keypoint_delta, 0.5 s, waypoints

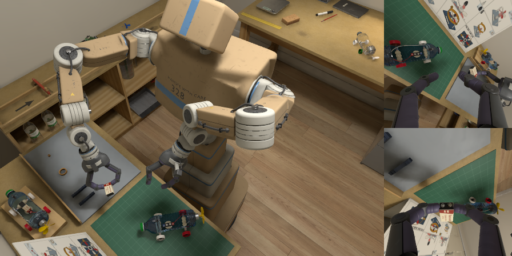R -303 970 475, 28 90 -34, 93 -17 33, 21, tips 0 -22 130, 0 16 131. L -120 892 447, -53 78 -35, -83 -56 2, 40, tips 0 29 146, 0 -27 146. Base. Camera 1087, 0 79 61, 100 0 0

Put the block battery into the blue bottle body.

R510504481618441496565454517t500513494i500480487 L496499522478488531477479474t500502500i500497500 B500500500
